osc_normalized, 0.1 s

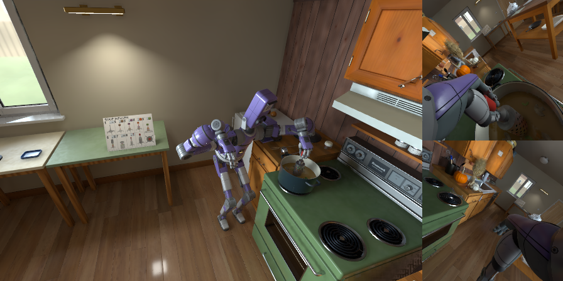R 359 -307 314, 17 0 -99, 99 0 17, 96, tips 15 -12 123, 21 106 124, 4 106 125, -13 107 122. L 438 205 247, 6 4 -100, -97 26 -5, 7, tips 14 -32 124, 24 -54 125, 6 -53 125, -11 -43 56. Base. Camera 1143 -817 1039, -76 37 -53, 43 90 2

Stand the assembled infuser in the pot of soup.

[0.000, 0.000, 0.000, 0.000, 0.000, 0.000, -1.00, 0.000, 0.000, 0.000, 0.000, 0.000, 0.000, 0.000, 0.000, 0.000, 0.000, 0.000, 0.000, -0.006, 0.002, -0.027, 0.000, 0.000, 0.000, 1.00, 0.000, 0.000, 0.000, 0.000, 0.000, 0.000, 0.000, 0.000, 0.000, 0.000, 0.000, 0.000, 0.000, 0.000, 0.000]
